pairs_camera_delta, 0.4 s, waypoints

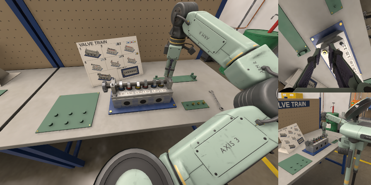R 166 -113 514, 0 71 70, -36 66 -66, 21. Base. Head -7 45. Camera 458, 0 -71 -70

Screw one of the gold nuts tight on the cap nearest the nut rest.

position x=-1 y=-2 z=+2 rotation rx=+0.0 ry=-39.6 rz=-38.9 | base forward=+0 left=+0 turn_left=+0.0 | head pan=+0.1 tilt=+0.0
